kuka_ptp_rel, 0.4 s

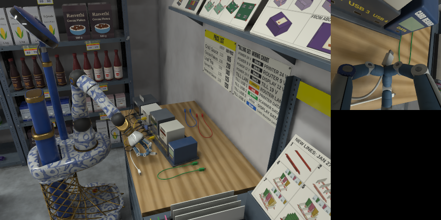R joints 89 9 29 124 43 9 4, 341 -432 913, 47 -50 -73, -38 -86 34, 1, tips 0 -12 133, 7 0 132, -4 5 134. Torso joints 397. Base. Camera -64 -1529 1790, 37 80 -46, 90 -43 -2

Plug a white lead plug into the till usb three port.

PTP_REL {A1 7.36, A2 2.23, A3 4.36, A4 -1.72, A5 9.55, A6 10.99, A7 -24.57}
GRIP(0.0)
SET_thumb({thumb_x 0.0, thumb_y -0.2, thumb_z 0.3})
SET_index({index_x -0.3, index_y 0.2, index_z 0.5})
SET_middle({middle_x 0.0, middle_y -0.2, middle_z 0.3})
